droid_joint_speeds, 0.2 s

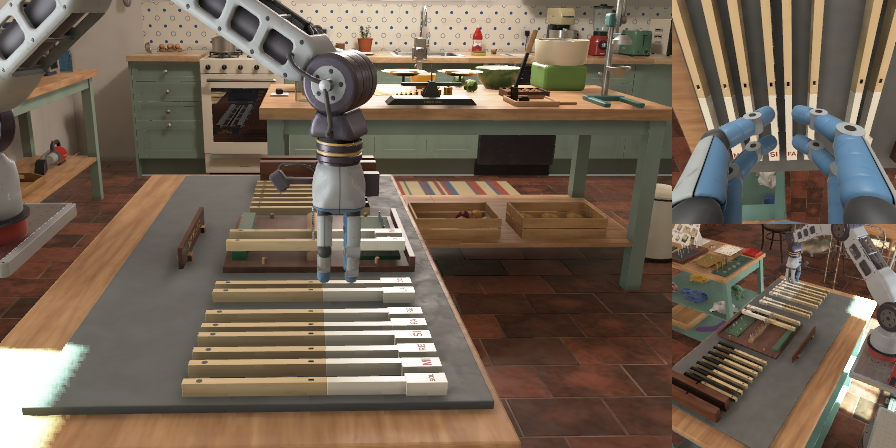R joints 25 48 73 0 60 -115, 902 -287 940, -1 1 -100, 1 100 1, 17, tips 18 -17 146, 18 16 146, -18 17 146, -18 -16 146. Torso joints 409. Base. Camera 866 -1159 1286, 4 95 -31, 100 -4 1

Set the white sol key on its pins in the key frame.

[0.29, 0.27, -0.52, 0.00, 0.25, -0.29, 0.87, 0.000, 0.000, 0.000, 0.000, 0.000, 0.000, 0.000, 0.000, 0.000, 0.000, 0.000, 0.000, 0.000, 0.000, 0.000, 0.00]
